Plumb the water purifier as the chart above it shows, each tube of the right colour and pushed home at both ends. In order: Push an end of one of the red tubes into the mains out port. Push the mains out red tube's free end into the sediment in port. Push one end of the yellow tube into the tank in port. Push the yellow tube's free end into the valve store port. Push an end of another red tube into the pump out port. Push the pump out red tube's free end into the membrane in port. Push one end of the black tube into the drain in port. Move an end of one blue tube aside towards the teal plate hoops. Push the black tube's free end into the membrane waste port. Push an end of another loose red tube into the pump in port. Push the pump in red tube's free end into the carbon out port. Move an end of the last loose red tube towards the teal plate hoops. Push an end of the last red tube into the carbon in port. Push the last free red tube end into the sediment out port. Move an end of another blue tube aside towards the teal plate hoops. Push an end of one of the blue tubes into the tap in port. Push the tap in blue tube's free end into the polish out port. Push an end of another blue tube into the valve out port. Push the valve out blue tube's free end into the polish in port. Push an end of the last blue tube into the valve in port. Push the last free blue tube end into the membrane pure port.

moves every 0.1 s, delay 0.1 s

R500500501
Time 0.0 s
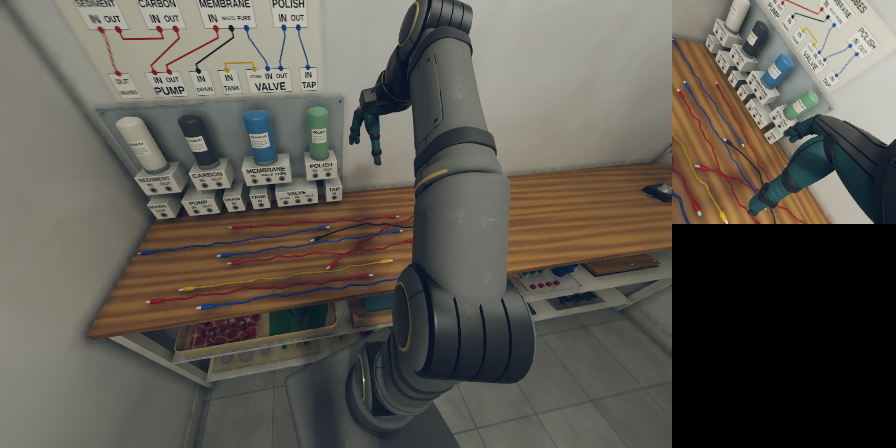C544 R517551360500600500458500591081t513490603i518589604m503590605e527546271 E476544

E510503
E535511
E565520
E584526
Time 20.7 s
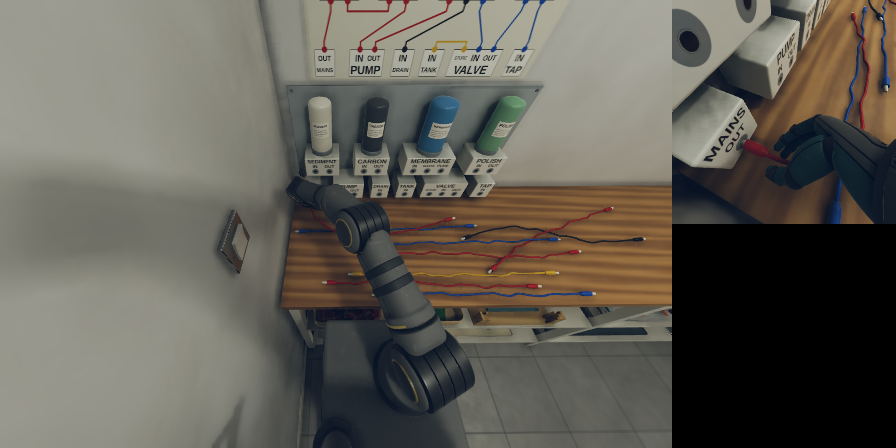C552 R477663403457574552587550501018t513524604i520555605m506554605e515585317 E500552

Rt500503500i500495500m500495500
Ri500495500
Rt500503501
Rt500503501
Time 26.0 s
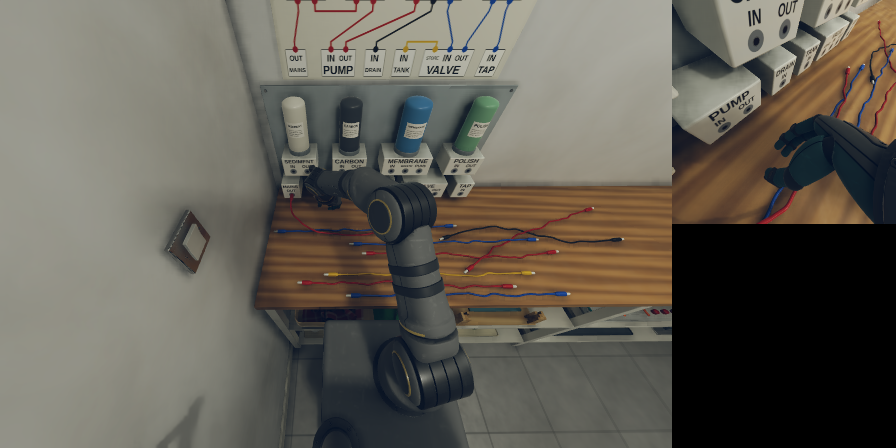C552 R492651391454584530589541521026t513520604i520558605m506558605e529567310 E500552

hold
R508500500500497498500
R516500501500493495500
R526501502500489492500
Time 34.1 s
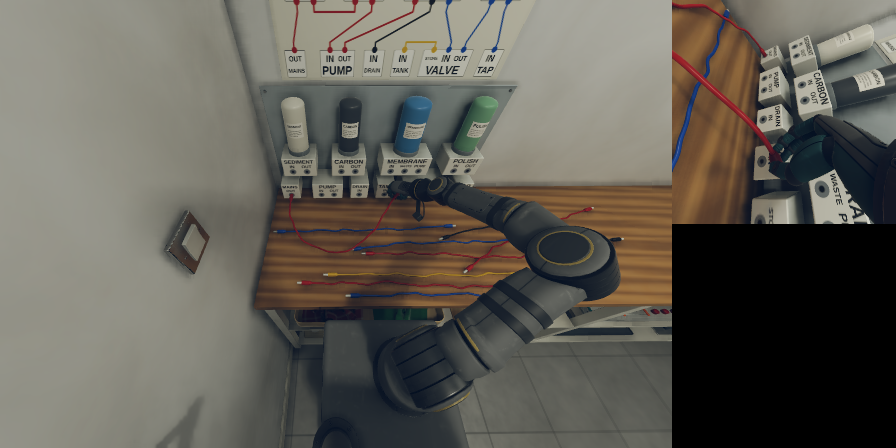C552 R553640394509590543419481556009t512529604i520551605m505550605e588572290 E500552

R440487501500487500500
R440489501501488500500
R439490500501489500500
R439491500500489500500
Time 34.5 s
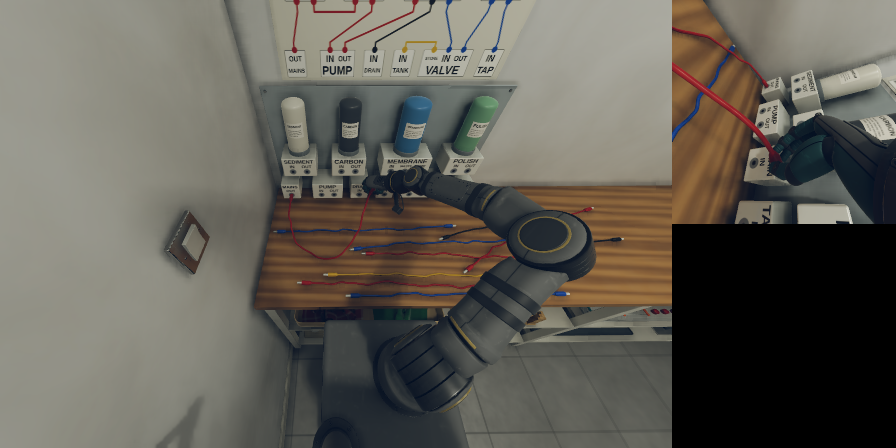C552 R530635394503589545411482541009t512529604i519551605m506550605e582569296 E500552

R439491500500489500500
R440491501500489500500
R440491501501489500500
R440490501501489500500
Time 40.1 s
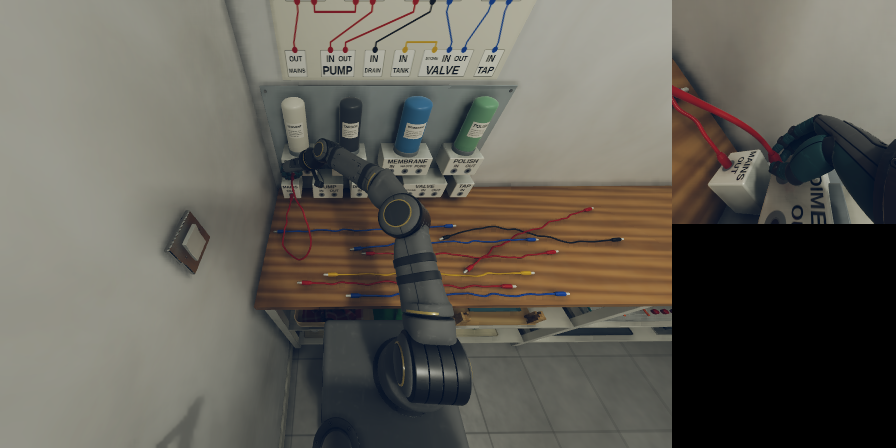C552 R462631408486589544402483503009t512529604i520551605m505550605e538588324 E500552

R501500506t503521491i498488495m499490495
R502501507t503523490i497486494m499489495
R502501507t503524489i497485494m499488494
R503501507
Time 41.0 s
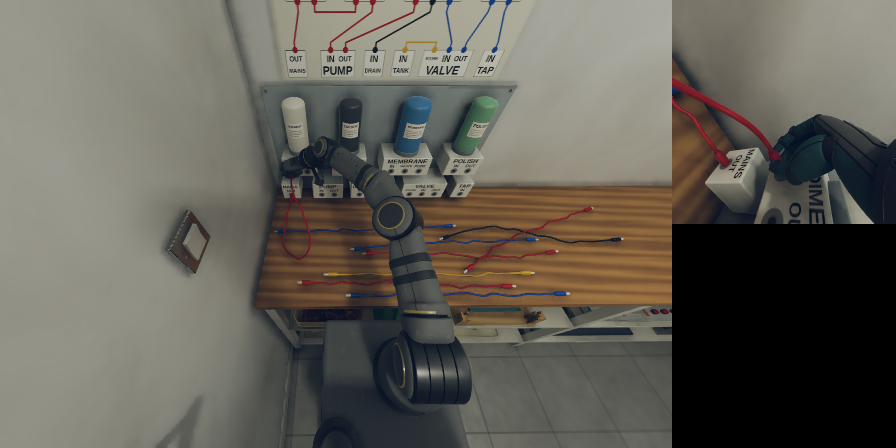C552 R462631410486589544402483502008t513530603i520552605m505550605e535590325 E500552

R501500495503500500500t500499500i500501500m500501500
R501502490504499500500t500499500i500501500m500502500
R500503486505498500500t501499500i500502500m500503500
R500503484505499500500t501498500i500503500m500503500
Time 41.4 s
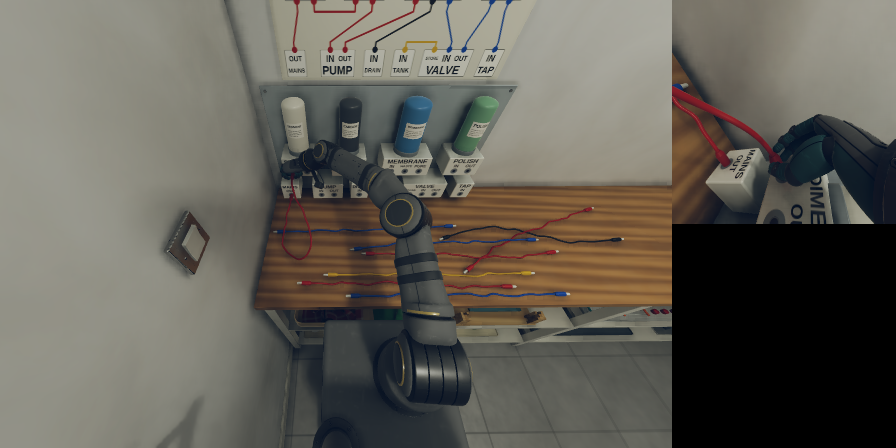C552 R462632408486587547401483501012t512528604i520553605m505552605e538587324 E500552

R500503485505499500500t501497500i500503500m500503500
R501503487504499500500
R501502492503499500500t500497500
hold
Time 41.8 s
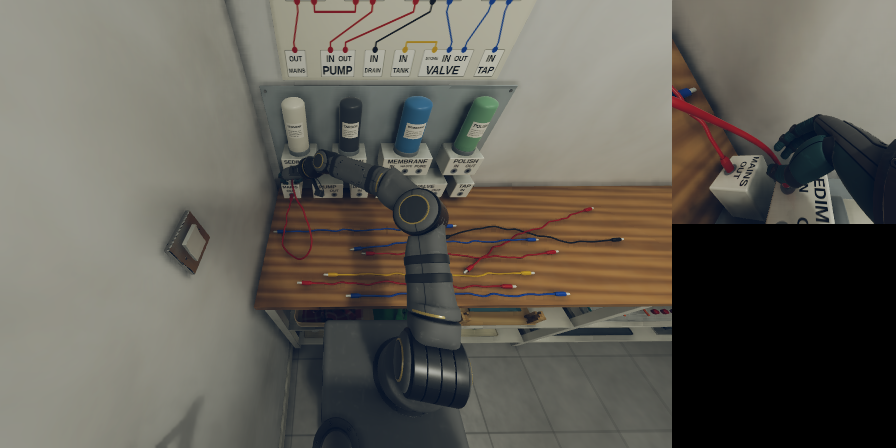C552 R462633403485584552401483499018t513525604i520556605m505555605e544583322 E500552

Rt500498500
R501499500m501501500
hold
Rt500502501i500497500m500497500
Rt500504501i500495500m500495500
Ri500495500m500495500
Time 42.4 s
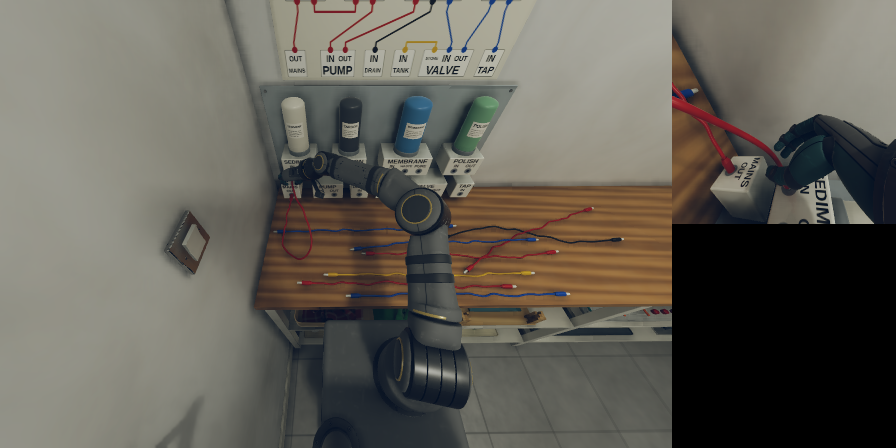C552 R462633402485584553401483498020t513523604i520556605m505556605e545582322 E500552

Rt500505500i500495500m500495500
Rt500503500i500498500m500499500
Rt501515495i499493498m500493497
Rt500503500i500497500m500498500
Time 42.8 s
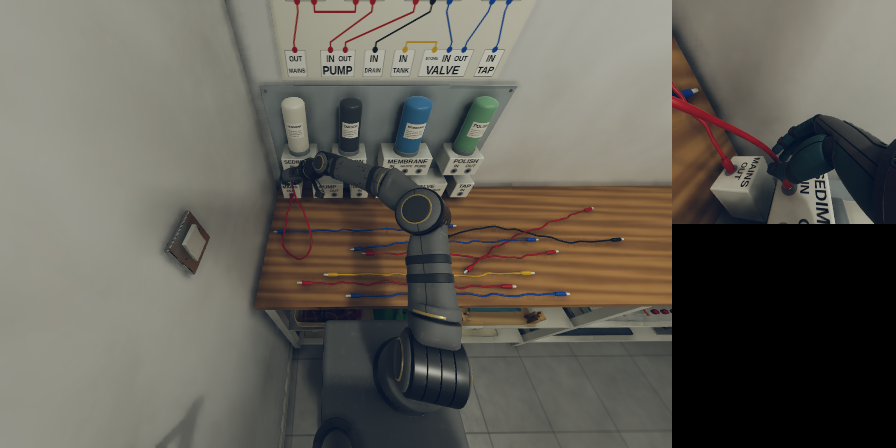C552 R462633402485584553401483498009t513528605i520550606m505550605e545582322 E500552

Rt501513495i499494498m500494498
Rt503525488i498488495m499488494
Rt504531483i497485493m499484492
Rt503527486i498488495m498486493
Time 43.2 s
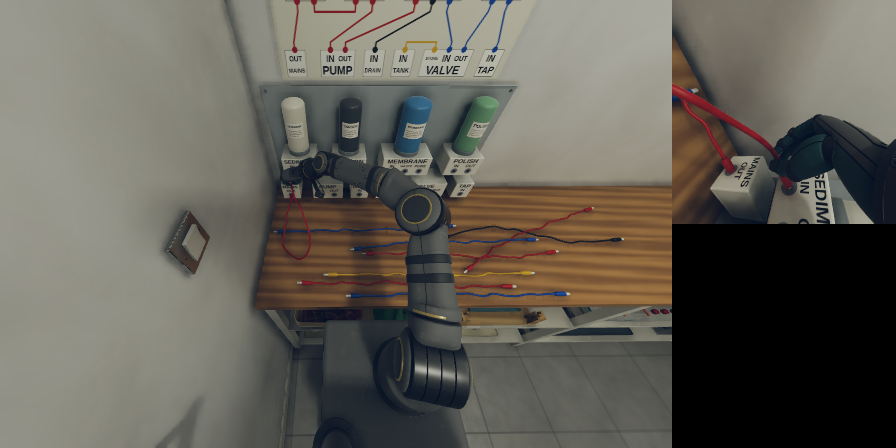C552 R462633402485584553401483498003t513532604i520546605m506548605e545582322 E500552

R501499503t503524488i498490496m499487494
R502498507t505522490i498492497m503489495
R502498510t505519492i498494497m504491496
R503499511t504516493i498495498m502491496
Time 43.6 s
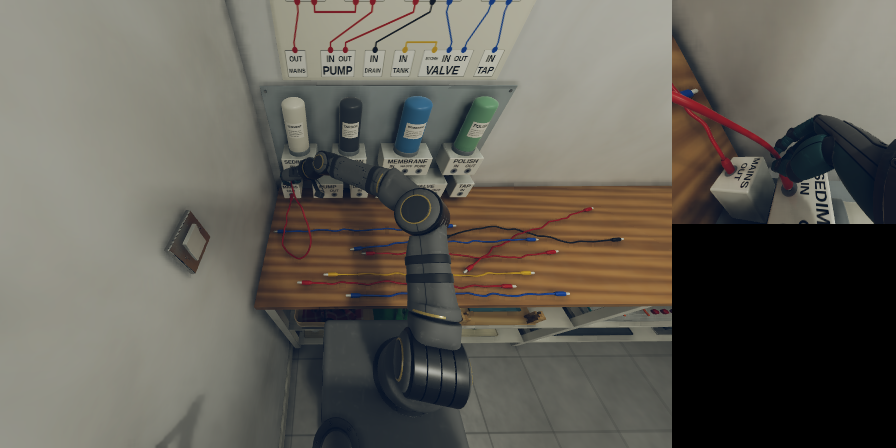C552 R462633403485584552401483498000t511533604i520544604m503548605e545582322 E500552

R502501511t502513496i498497499m500492497
R503501512t501510496i499498499m499493497
R503501513t501510497
R504501514t501508497i499497499m499494497
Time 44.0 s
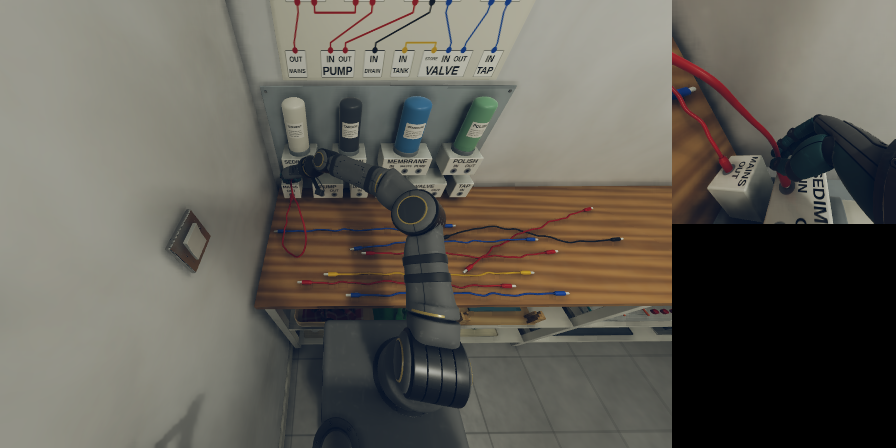C552 R462633405484584552401483498001t513533604i520545605m506549605e543584324 E500552

R504501514t501510497i499496499m499493498
Rt501514495i498493498m499490497
Rt501518492i498491496m498489495
Rt500517493m498489496
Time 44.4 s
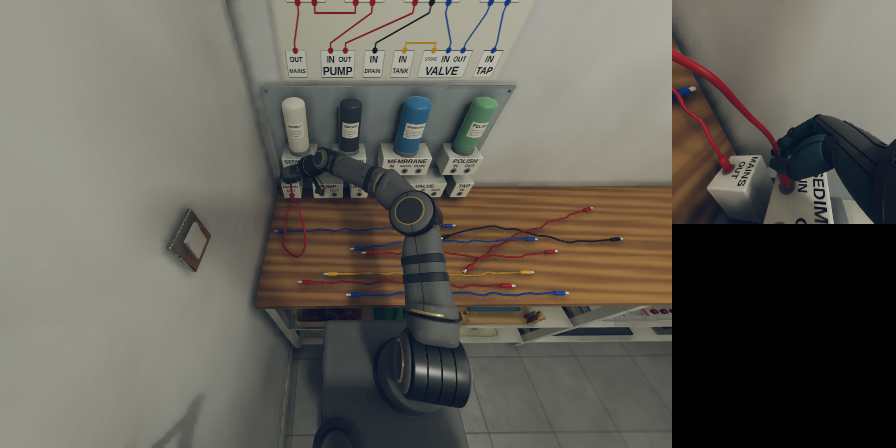C552 R462633406484584552401483497001t515534604i520546605m507549605e543585325 E500552

Rt500514494i498493497m498490496
Rt500513495
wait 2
Rt500514494
hold
R506502514
R507503516t500515494
Ri498492497m498489496
Rt500516493
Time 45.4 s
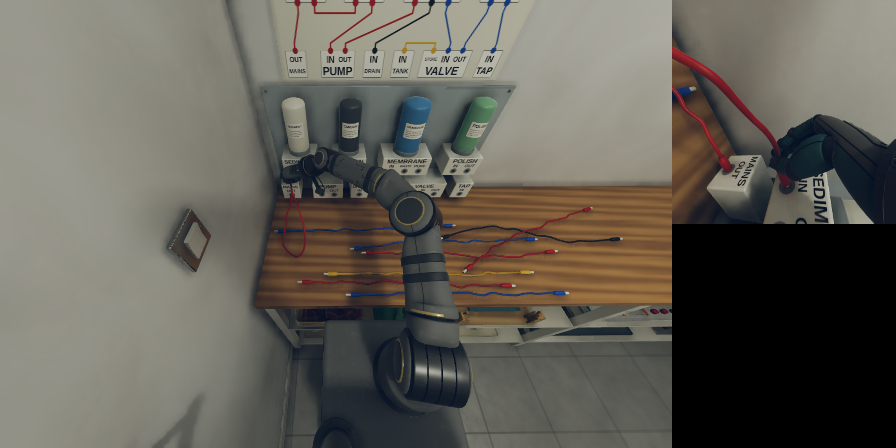C552 R462633406484584552402483497001t515535603i520546605m507550605e543586325 E500552

Ri498491497
hold
hold
Ri498491497
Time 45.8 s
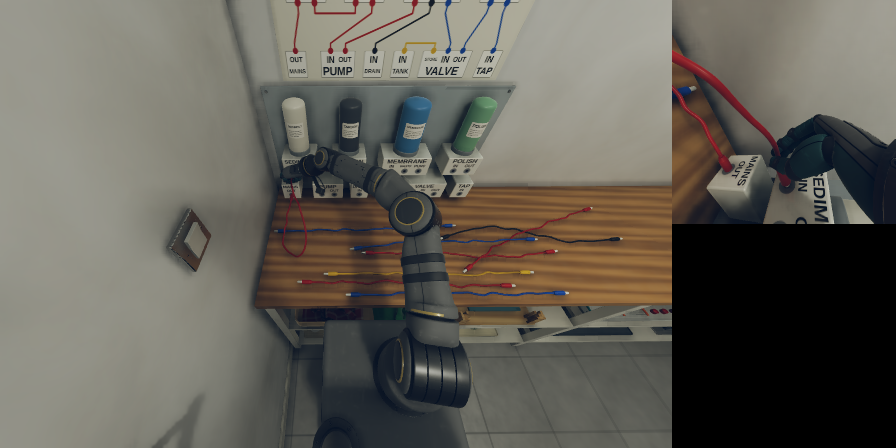C552 R462633406483584552402483497001t515535603i520547605m508550605e543586325 E500552

Rt500515494i498492497m497489496
Rt500513495m497490497
R508503516i498493497
R509503517t500512495
hold
Rt500513495
Rt500515494i498491497m498488496
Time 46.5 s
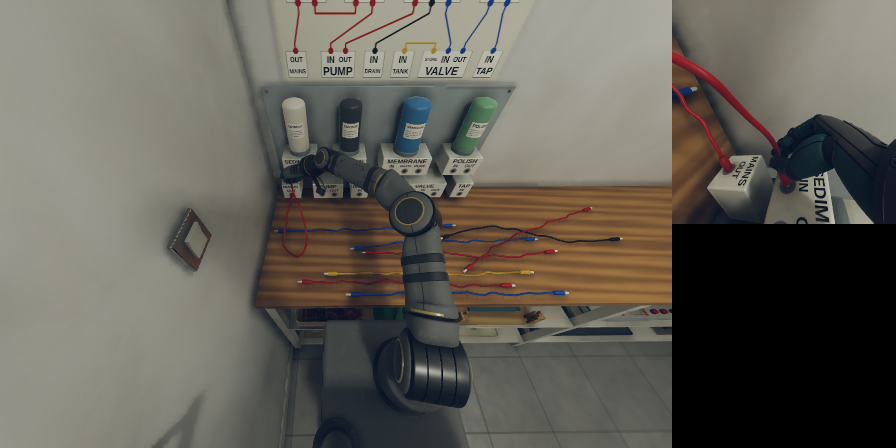C551 R462633406483584551402483496002t515535603i520547605m507551605e543586325 E500552

Rt500516493i498490496
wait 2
Rt500515494i498491497
R507503514t500514494i498492497m497489496
R503501507t499506497i499497498m498493497
R501499500t498495500i500504499m498500499
R501499496t498488501i500509500m499505500
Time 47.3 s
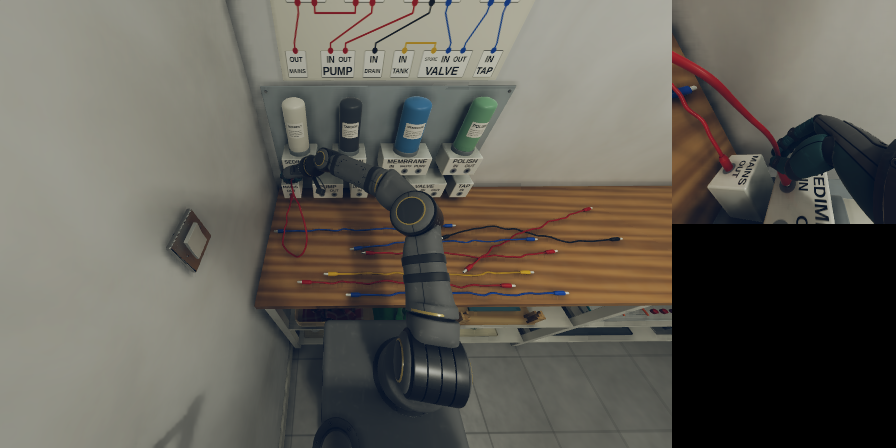C552 R462633405484584552402483497002t515535603i520547605m507550605e543585324 E500552

R501500495t497487502i500509501m500506501
Rt498490501m499507501
R500500497t499496500i500502500m499503500
Rt500499500m499501500
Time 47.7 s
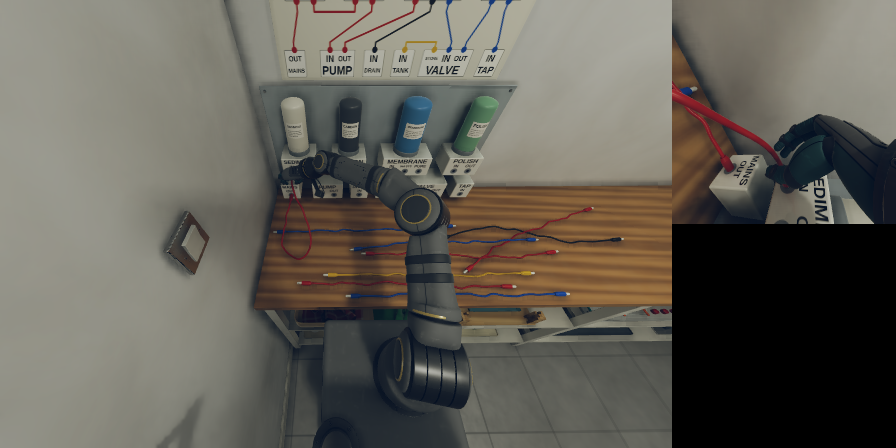C552 R462633403485584553401483498022t513522604i520556606m506557605e545582322 E500552

hold
hold
R501499500m500499500
Rt500505500i500496500m500496500
Rm500496500
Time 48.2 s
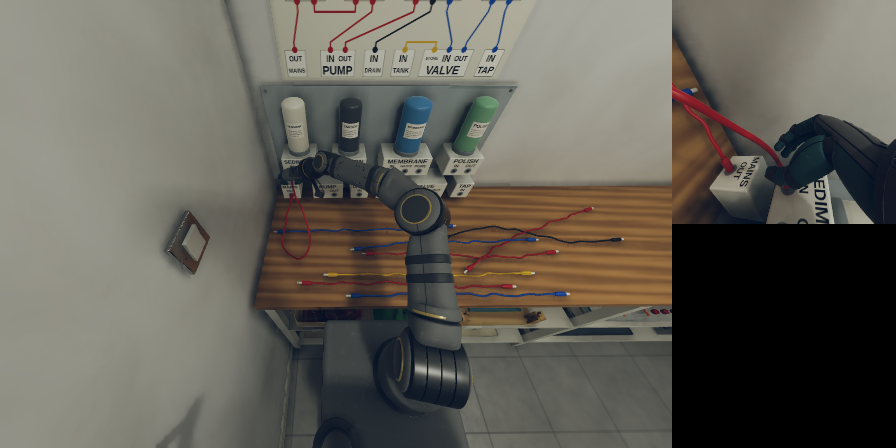C552 R462633403485584553401483498022t513522604i520556605m506556605e545582322 E500552

Rt500505500i500496500m500496500
Rt500504500i500495500m500495500
Rt500504500
Rt500504500i500496500m500495500
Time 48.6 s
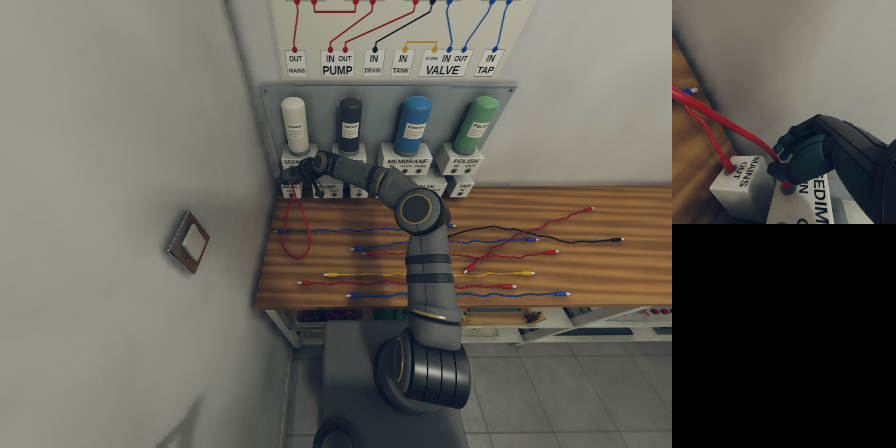C552 R462633403485584553401483499010t513528604i520551605m506551605e545582322 E500552

Rt501513496i499494498m499494498
Rt500502500i500498500m500498500
Rt501510497i499496499m500495498
Rt502518493i499492497m499491496
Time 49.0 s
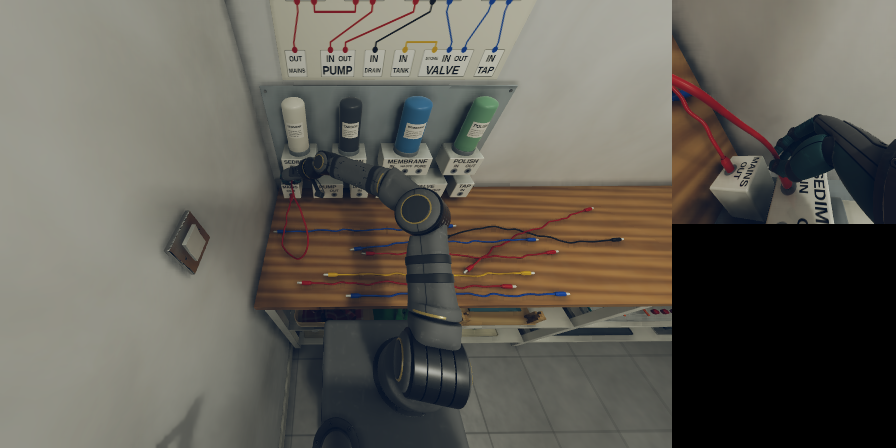C552 R462633403485584553401483498004t513531604i520547605m505548605e545582322 E500552

R501499502t502522490i498490496m499489495
R501499504t502519492i499492497m499490495
R501499507t502516494i499494498m500492496
R502500509t501514495i499495498
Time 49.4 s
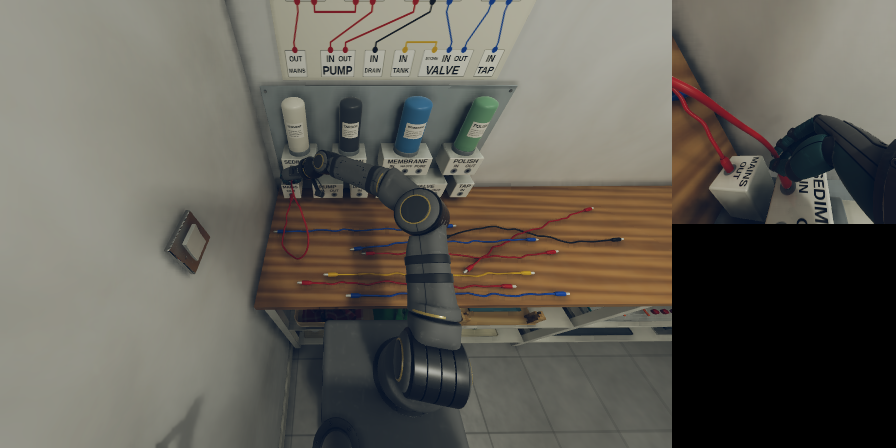C552 R462633403485584553401483498002t513532604i520545605m505548605e545582322 E500552

R503500510t501512496i499496499m499493497
R503500511t500510497m499494498
R503501513t500509497i499497499
R503501514t499507498m499495498
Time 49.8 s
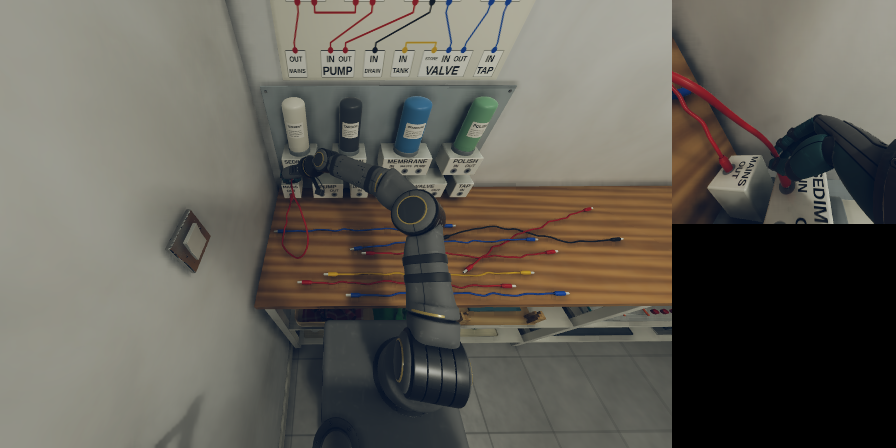C552 R462633405484584552401483498003t514532604i520547605m506548605e544584324 E500552

R504501514t499506498i499497499
Rt499505498
Rt499507498
Rt499510497i499495498m499493498
Rt499514495i498492497m499491497
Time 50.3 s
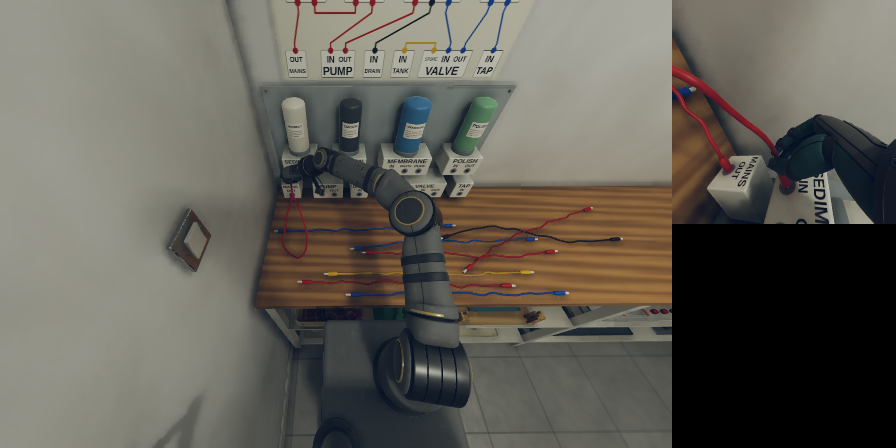C552 R462633406484584551401483497002t515533604i520547605m506548605e543585325 E500552

Rt499515494
Rt499514495
Rt499512496i498493498m498492497
Rt499511496i499494498
Rt498510497m498493498
Rt498508497i499495498
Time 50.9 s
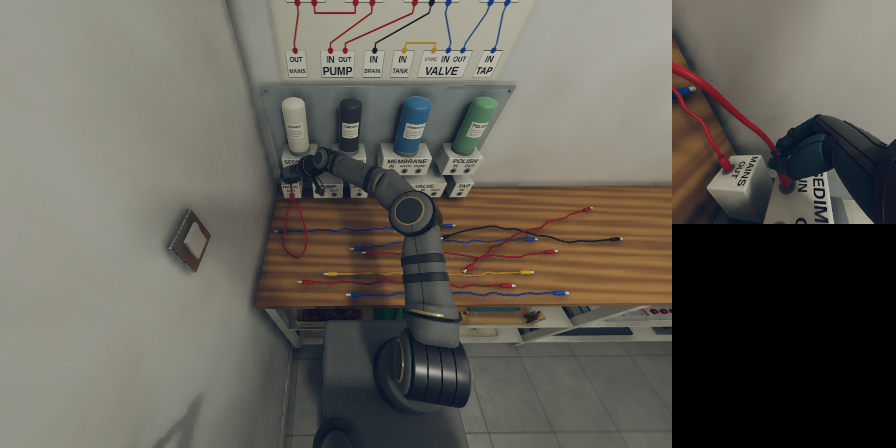C552 R462633406484584552401483497002t515533604i520547606m507549605e543585325 E500552

Rt498507497m498494498
R505501513t498506498i499496498m498495498
R507502515
R508502516t499511496i498494498m499493498
Rt499517493i498490497m498489496
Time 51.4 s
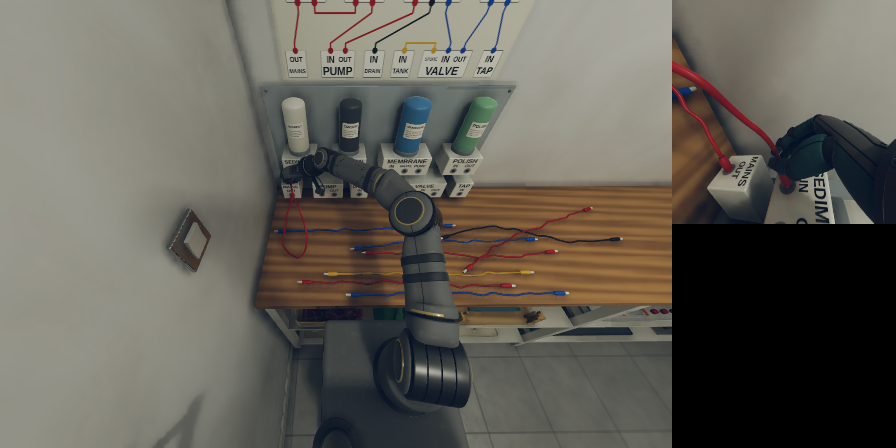C552 R462633406484584551402483497003t516533604i521547605m506549605e543585325 E500552

Rt500522490i497488495m498486495
R507502515t500521490
Rt499519491i497489495m498487495
Rt499517492i498490496m497488495
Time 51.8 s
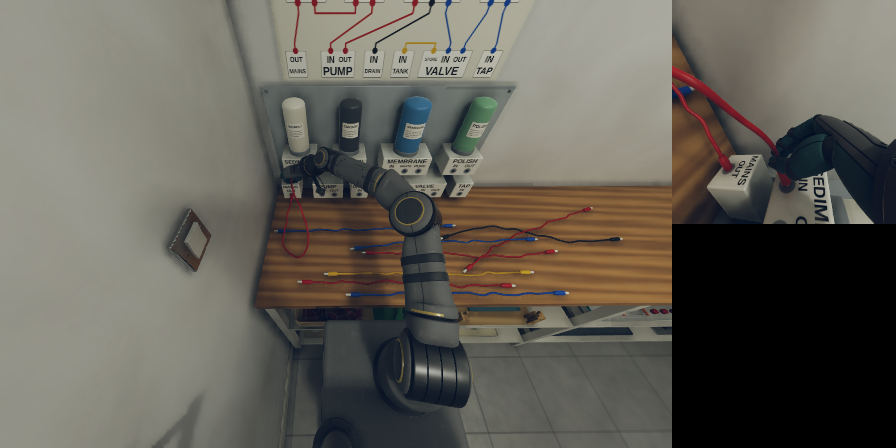C552 R462633406484584552402483497002t516534603i520547605m508550605e543586325 E500552

Rt499516494i498491497m497489496
Rt499515494
hold
Rt498514495i498491497
Rt498511495i498492497m497490497
R506501516t498510496i499493497m497491497
Rt498509497i499494498
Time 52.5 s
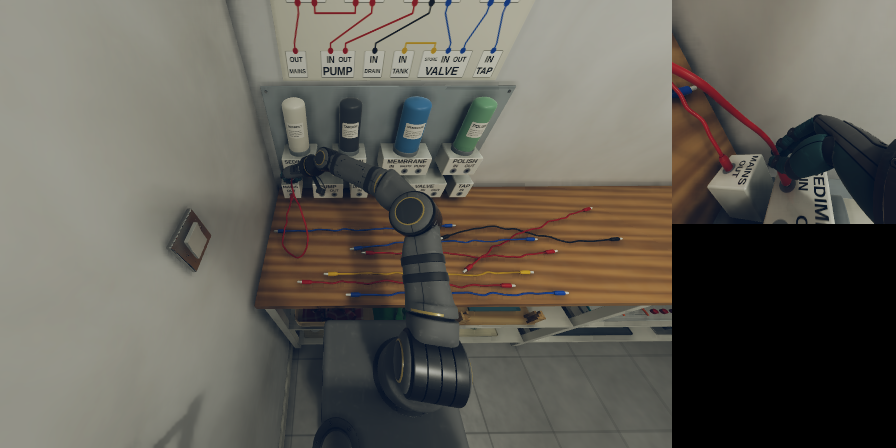C552 R462633406484584551402483496002t516534604i520548606m507550605e543586325 E500552

Rt498510496
Rt498515494i498491497m498489497
hold
Rt498514494
Rt498513495i498492497m497490497
Rt498511496i498493497m497491497
Rt497510496i498494497m497492497
R506501513t497509497i498495498m498492498
R503500506t497502499i499499499m498497499
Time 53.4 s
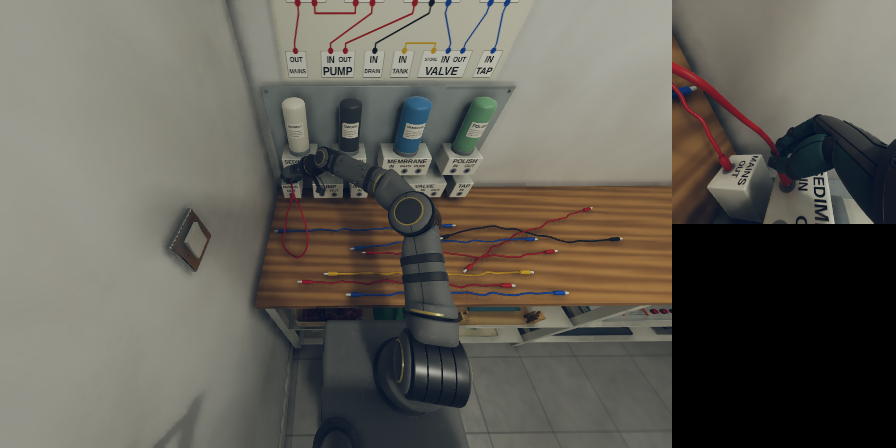C552 R462633406484584551402483496002t517534604i521547605m508550605e543586325 E500552

R501500499t496493501i499505500m498502500
R501501495t496488501i500508500m498506500
R501503494t496488501i500508500m499507501
hold
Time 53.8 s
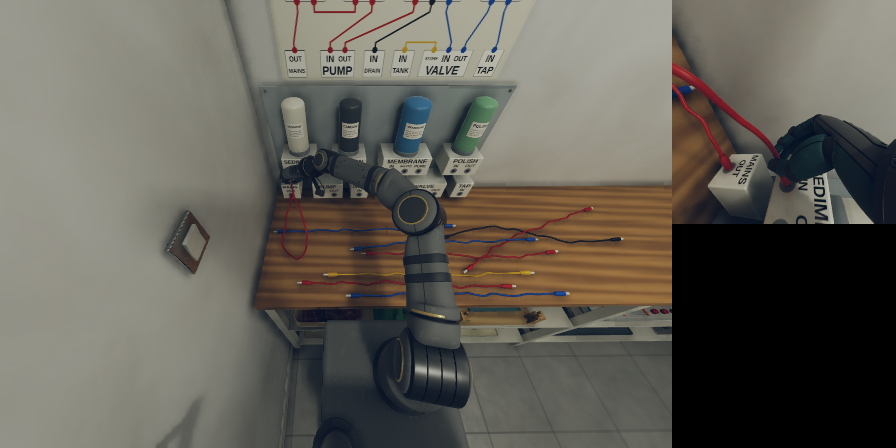C552 R462633404485584553401483498010t514529604i520551605m506552605e544583322 E500552

Rt500497500i500502500
hold
Rm499500500
hold
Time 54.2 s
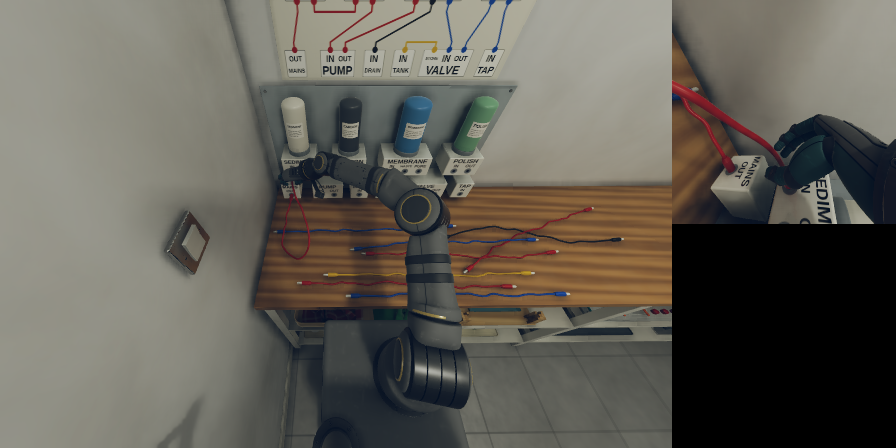C552 R462634403485584553401483498022t513522605i520556605m506557606e545582322 E500552

Rt500501500m500499500
Rt500505500i500496500m500494500
hold
Rt500505500i500496500m500494500
Rt500505500i500495500m500495500
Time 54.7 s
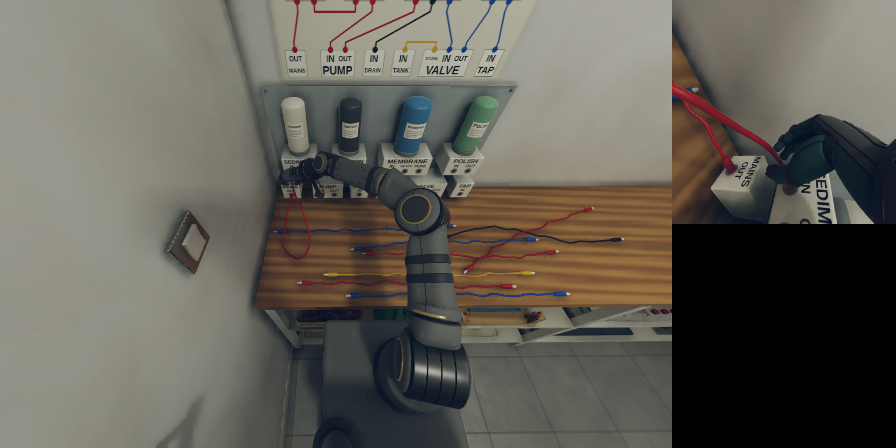C552 R462634403485584553401483499016t513525605i520554605m505553606e545582322 E500552

Rt500504500
Rt500504500i500495500
Rt501513496i499494498m500493497
Rt500502500i500498500m500499500
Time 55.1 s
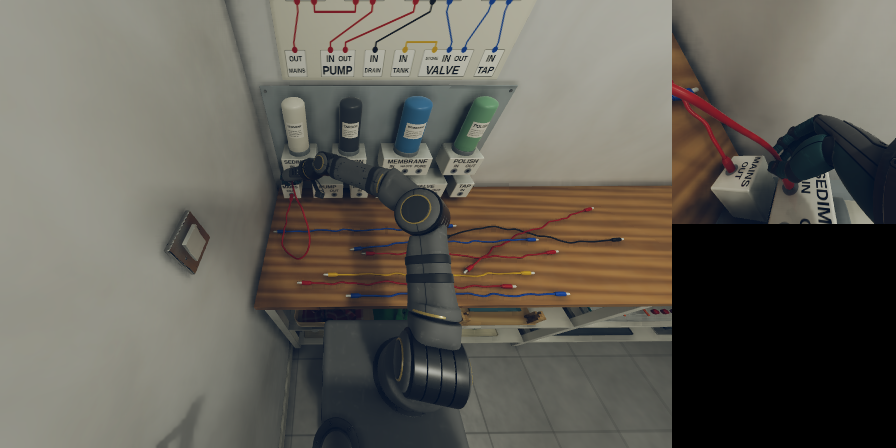C552 R462634403485584553401483499006t513530605i520549605m505548606e545582322 E500552

Rt500508497i499497499m500494498
Rt501515494i499495498m499491496
R501499502t501516493i499494497m499490495
R501499505t501511496i499497499m499492497
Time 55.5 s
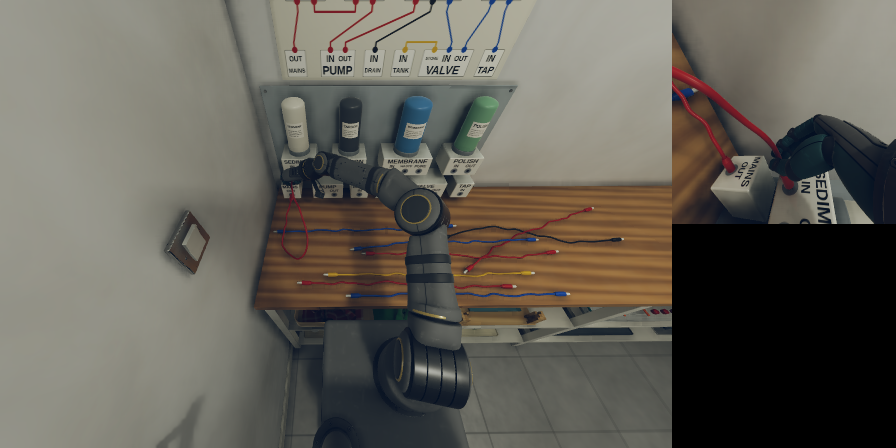C552 R462634403485584553401483498001t513533604i519545604m506548606e545582322 E500552

R502498507t501509497i500498500m499493497
R502499509
R503499511t501508497i500499499m500494497
R503500512t500506498i500499500m500494498
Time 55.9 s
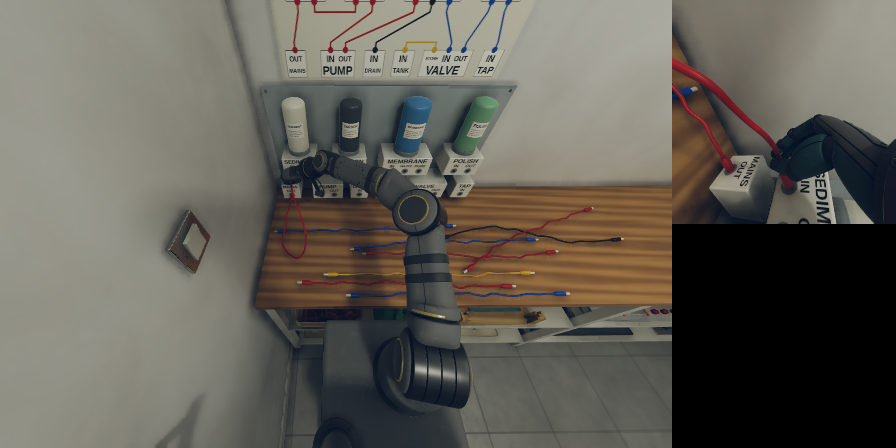C552 R462633404484584552401483498000t513534604i520544604m505547606e544584323 E500552

R504500513t500504499i499500500m500495498
R504501513t499505499i499499500m499494498
R504500513t498507497i499498499m499493497
Rt498507498
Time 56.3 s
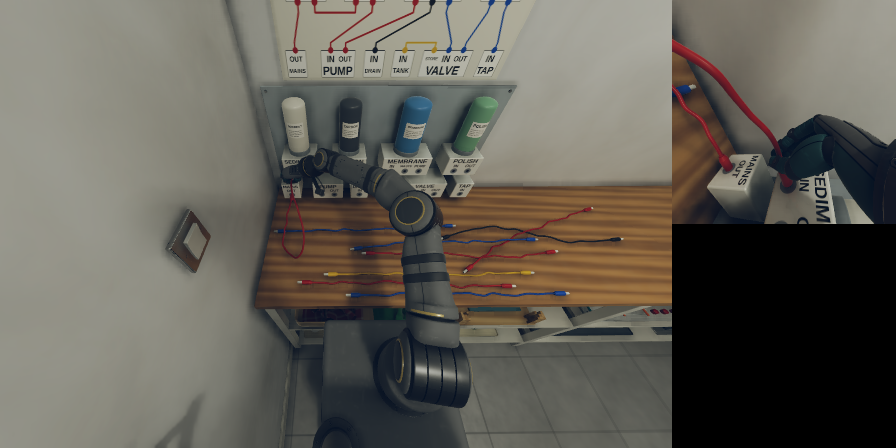C552 R462633406484584552401483498000t516535603i519545605m506548605e543585324 E500552

Rt498505498m499494498
Rt498506498
Rt498508497i500498499m498493498
Rm498492498
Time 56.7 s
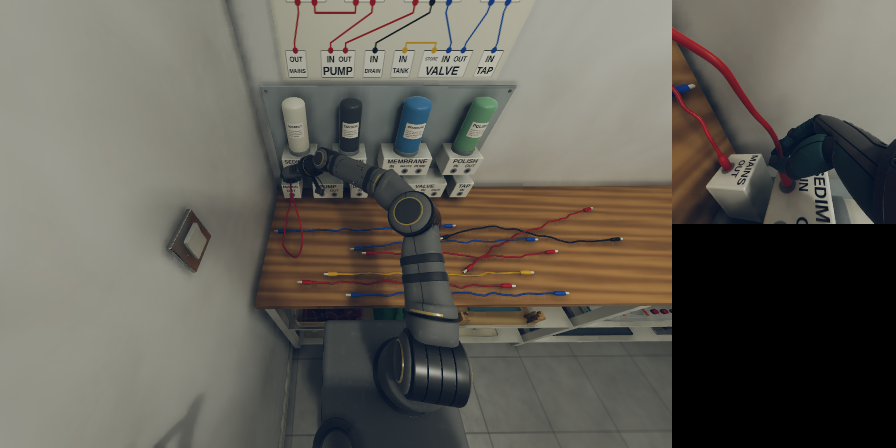C552 R462633406484584552401483497000t516535603i519544604m506548605e542586325 E500552

Rt498508497i500497499
Rt498509496i499497499m499491497
hold
Rt498509497m499492497
Rt498509497
Rt498511496i499496499m498491497
Rt498510496
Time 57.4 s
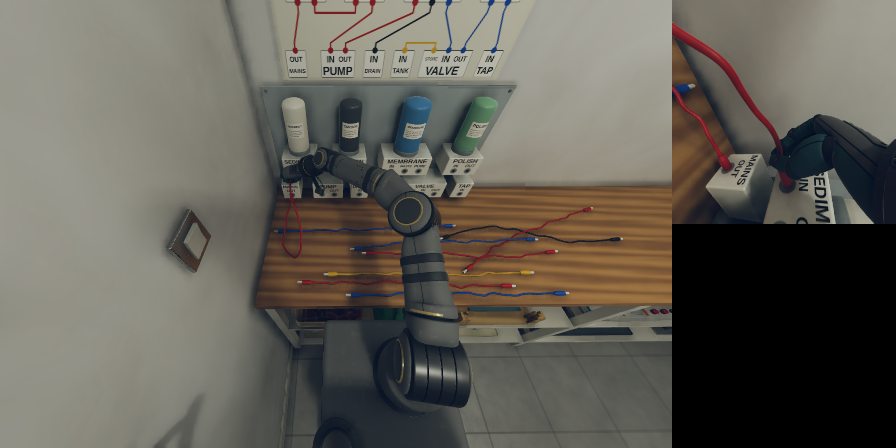C552 R462633406484584552401483497000t517536603i519544604m506548605e542586325 E500552

R506500512t498508497i500497499m498492497
R508500513t498507497
R509500514t497506498i500498499m499493498
Rt497505498
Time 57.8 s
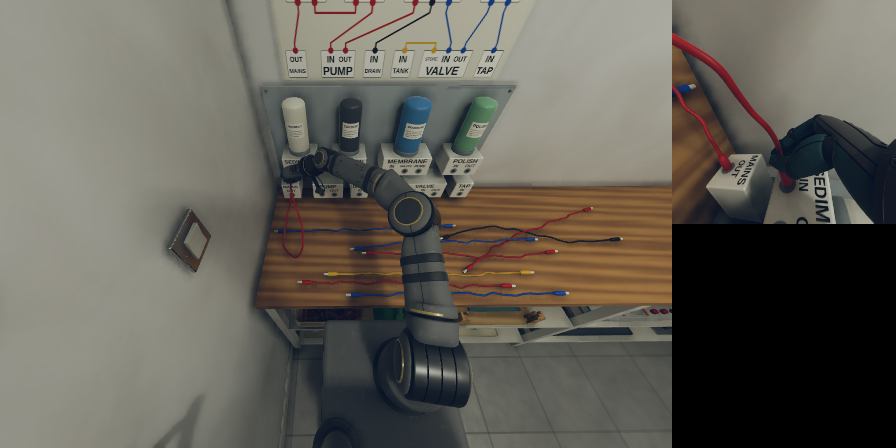C552 R462633406484584552401483497000t517536603i520544604m506549605e543586325 E500552

Rt498507497i499497499m499491497
Rt498508497
hold
hold
R503499505t497506497i500498499m498492497
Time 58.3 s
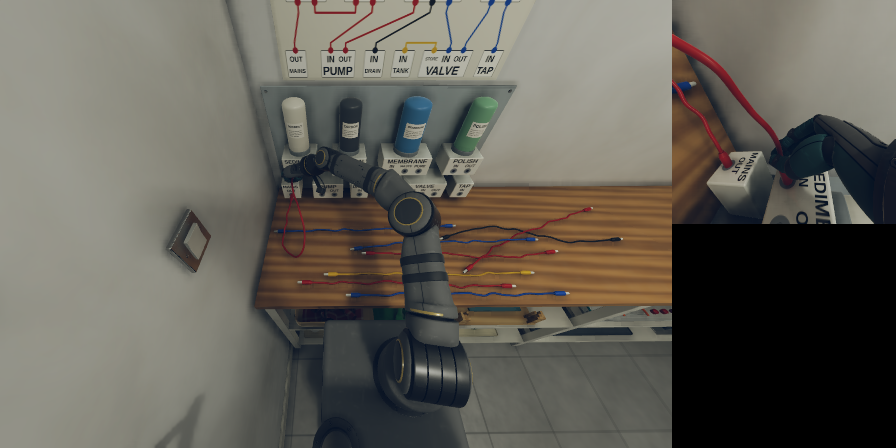C552 R463633407484584552401483497000t517536603i519544604m507549605e543586325 E500552

R501499500t497499500i500503500m499498499
R500499494t496490501i501509501m500504500
R500498490t497487502i501511501m500507500
R500498490t497487501m499508500
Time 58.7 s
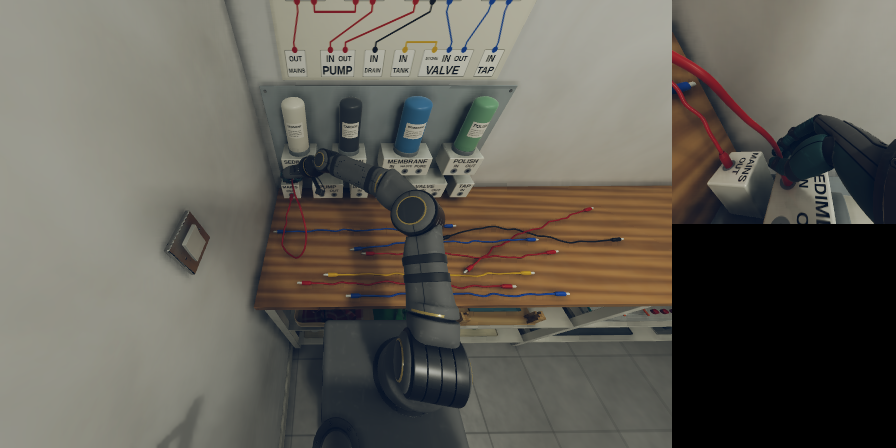C552 R462633405485583553401483498006t514531604i520549605m506550605e544584323 E500552

Rt499493500m499505500
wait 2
Rt500501500
hold
Rt500504500i500496500m500496500
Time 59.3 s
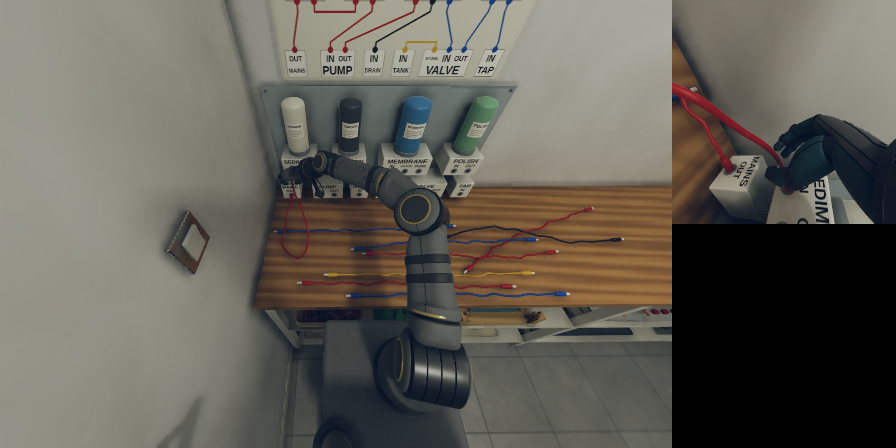C552 R462633403485584553401483499022t513522604i520556605m505557605e545582322 E500552

Ri500495500m500495500
Rt500504500m500495500
Ri499495500m500495500
Rt500503500i500495500m500495500
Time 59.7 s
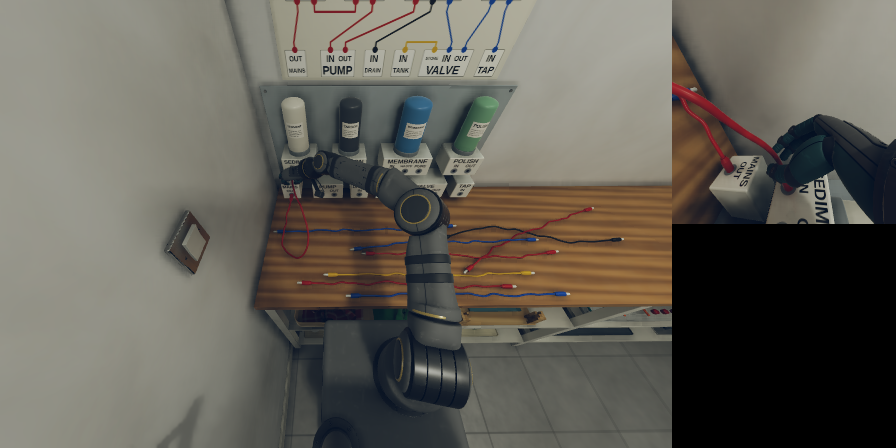C552 R462633403485584553401483499013t513526604i520551605m505552605e545582322 E500552

Rt500503500
Rt500503500i500498500
Rt500503500
Rt501510497i498494498m500494497
Rt502523490i497487495m499487494
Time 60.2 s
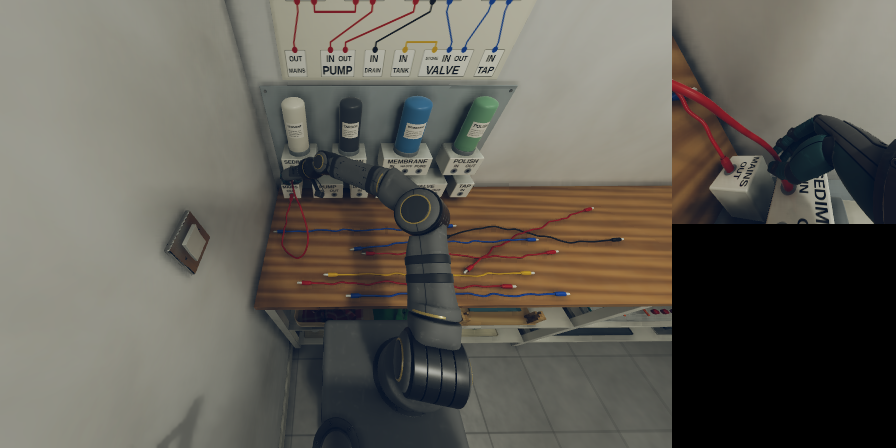C552 R462633403485584553401483499006t513529604i520547605m505548605e545582322 E500552

R501499501t504530484i496484493m499483491
R501499504t503526487i497488494m499485492
R502499507t503523489i497491496m500486493
R502500509t503519492i497493497m500488494
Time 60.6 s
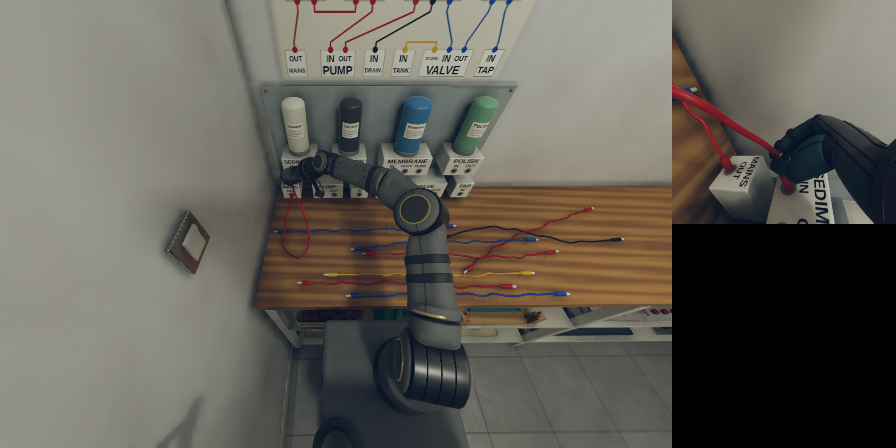C552 R462633403485584553401483498000t512532603i520541604m505547605e544583322 E500552

R503500510t503516494i501494498m500489495
R503500512t502513495i500495498m500490496
R504501513t501510497i500496499m499492497
R504501514t500507498i500498499m499493497
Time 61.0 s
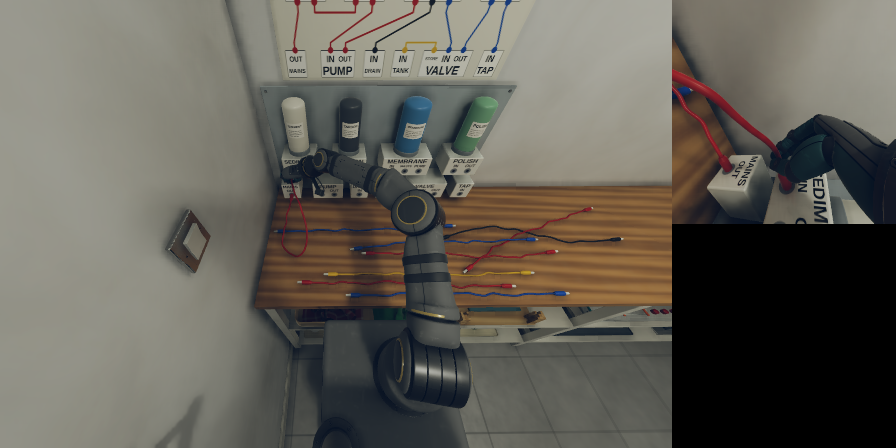C552 R462633405484584552401483498000t513533603i519542604m506547605e543584324 E500552

R504502513t499505499i500498500m499494498
Rt498503499i500499499m499495498
R504501510t498503499i500499500
Rt498502499m500496499
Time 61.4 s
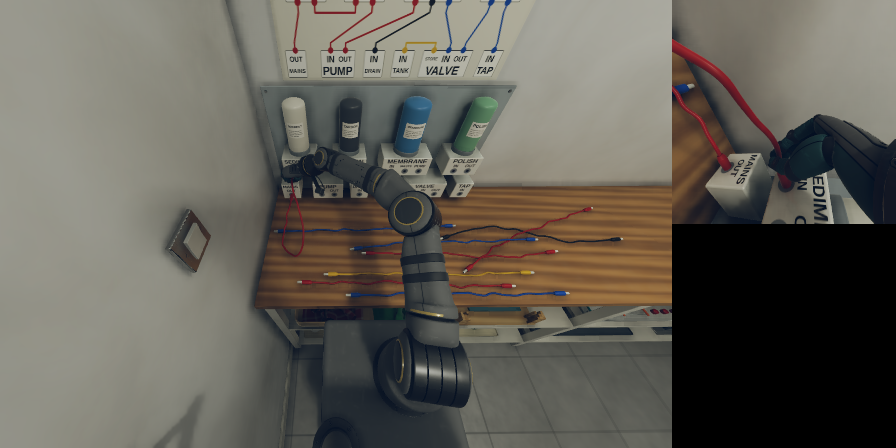C552 R462633406484584552401483498000t516533603i520542604m506546605e542585324 E500552

Rt498503499
Rt497506498i499498499m499495499
hold
Rt497505498
hold
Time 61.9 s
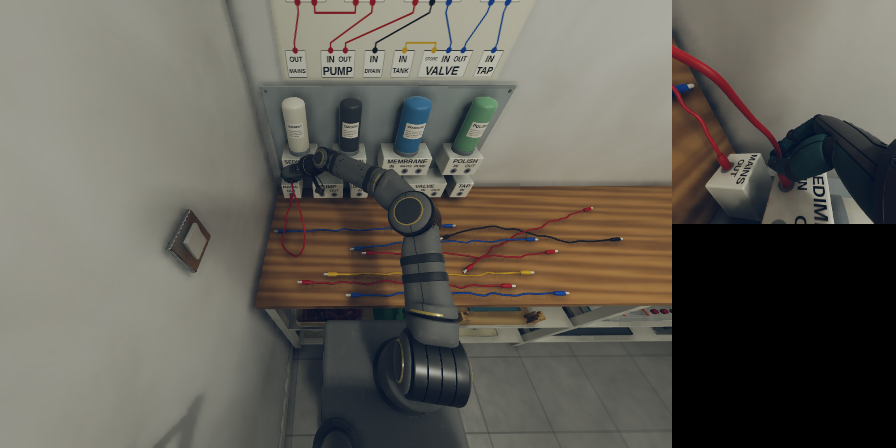C552 R462633406484584552401483497000t516533603i520542605m506546604e542586324 E500552

Rt497506498i499497499
Rt498507498m499494499
R503500505t497503499i500501500m500498499
R501499500t497494501i501509501m500506501
R501499499t496488501i501515501m500512501
R501498499t496487501i500514500m500512501
